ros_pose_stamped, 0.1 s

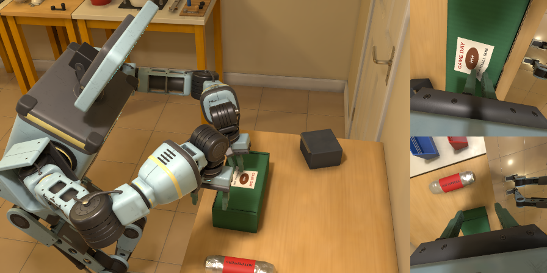R 534 -216 212, -4 0 -100, -100 3 4, 71. L 565 40 105, 20 -1 -98, -98 3 -20, 13. Base. Camera 754 -1032 1132, -20 75 -63, 97 22 -5
right_pose: {position: {x: 0.5344, y: -0.2161, z: 0.2118}, orientation: {x: 0.697, y: -0.717, z: -0.013, w: 0.015}}
right_gripper: {position: 0.0705}
left_pose: {position: {x: 0.5648, y: 0.0396, z: 0.1046}, orientation: {x: -0.693, y: 0.714, z: -0.073, w: 0.069}}
left_gripper: {position: 0.0129}
base: {forward: 0.0000, left: 0.0000, turn_left: 0.000}

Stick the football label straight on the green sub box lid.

right_pose: {position: {x: 0.5346, y: -0.2161, z: 0.2118}, orientation: {x: 0.697, y: -0.717, z: -0.013, w: 0.015}}
left_pose: {position: {x: 0.5651, y: 0.0380, z: 0.1202}, orientation: {x: -0.694, y: 0.715, z: -0.060, w: 0.057}}
left_gripper: {position: 0.0421}
base: {forward: -0.0001, left: 0.0000, turn_left: 0.000}
